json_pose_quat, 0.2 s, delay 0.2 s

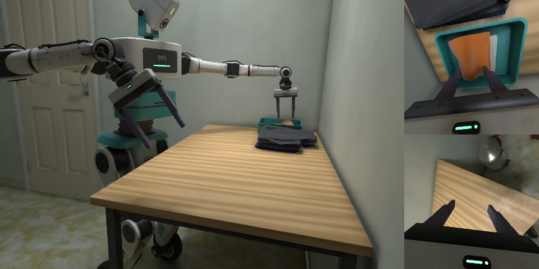R 493 -344 960, 47 30 -83, -70 -44 -56, 100. L 458 718 886, 3 18 -98, -95 -31 -8, 70. Base. Camera 997 -857 1120, -58 79 -22, 80 59 2
{"right": {"position": [0.493, -0.344, 0.960], "rotation": [0.256, -0.837, 0.464, -0.141], "gripper": 0.100}, "left": {"position": [0.458, 0.718, 0.886], "rotation": [0.082, -0.808, 0.581, 0.042], "gripper": 0.070}, "base": [0.000, 0.000, 0.000]}

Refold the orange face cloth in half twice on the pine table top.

{"right": {"position": [0.494, -0.344, 0.960]}, "left": {"position": [0.466, 0.721, 0.886], "rotation": [0.085, -0.808, 0.581, 0.044]}}
